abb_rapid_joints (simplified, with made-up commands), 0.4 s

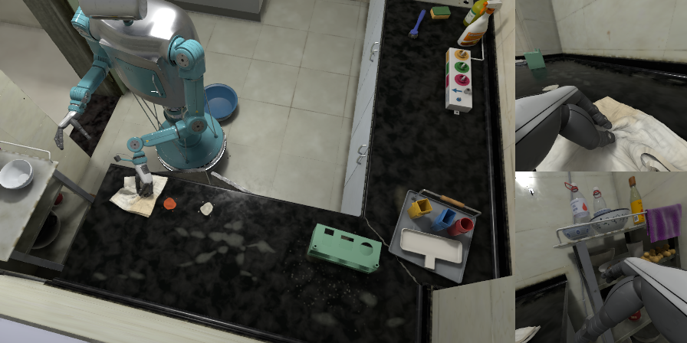R joints -6 16 -7 124 8 -31 68, 491 -175 136, 58 67 -47, 81 -55 23, 96, tips 15 -12 123, 21 106 124, 4 106 125. L joints 29 11 -46 88 -33 -87 131, 564 169 21, 63 -9 -77, -26 -96 -10, 10, tips 15 -29 125, 21 -46 124, 5 -62 125. Torso joints 287. Base. Camera 849 875 1449, -37 -17 -91, -39 92 -1
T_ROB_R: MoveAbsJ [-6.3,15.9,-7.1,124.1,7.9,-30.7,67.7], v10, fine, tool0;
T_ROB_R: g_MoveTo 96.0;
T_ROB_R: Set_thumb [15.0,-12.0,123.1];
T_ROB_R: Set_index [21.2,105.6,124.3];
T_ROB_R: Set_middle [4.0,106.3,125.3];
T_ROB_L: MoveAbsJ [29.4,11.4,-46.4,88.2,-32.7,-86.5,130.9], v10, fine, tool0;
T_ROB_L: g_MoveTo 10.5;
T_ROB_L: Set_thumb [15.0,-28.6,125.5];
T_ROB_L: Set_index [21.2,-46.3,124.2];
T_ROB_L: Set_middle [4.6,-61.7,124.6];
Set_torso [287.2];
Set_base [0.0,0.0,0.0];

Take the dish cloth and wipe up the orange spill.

T_ROB_R: MoveAbsJ [-6.3,15.8,-7.1,124.0,7.8,-30.8,67.7], v10, fine, tool0;
T_ROB_L: MoveAbsJ [25.6,20.1,-41.4,93.9,-29.1,-86.6,131.8], v200, fine, tool0;
T_ROB_L: g_MoveTo 0.0;
T_ROB_L: Set_thumb [14.6,-30.4,124.7];
T_ROB_L: Set_index [21.2,-47.2,124.9];
T_ROB_L: Set_middle [4.6,-55.2,125.6];
